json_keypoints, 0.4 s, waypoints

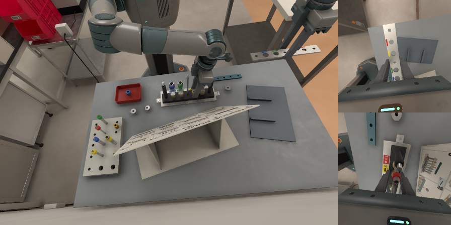R 607 29 47, -5 -19 -98, 97 -25 0, 36. L 671 360 206, -1 0 -100, 97 -25 -1, 36. Camera 992 -161 659, -47 6 -88, 32 94 -10
{"right": {"points": [612.5, 51.3, 164.7, 579.7, 35.7, 46.9, 633.8, 21.7, 47.0]}, "left": {"points": [671.5, 359.2, 326.4, 697.8, 352.6, 206.2, 643.9, 366.4, 206.5]}}

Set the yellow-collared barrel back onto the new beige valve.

{"right": {"points": [618.3, 25.3, 310.8, 584.1, 11.9, 192.7, 642.1, -2.9, 192.8]}, "left": {"points": [671.6, 359.0, 326.8, 680.6, 356.8, 206.8, 661.2, 361.7, 206.9]}}
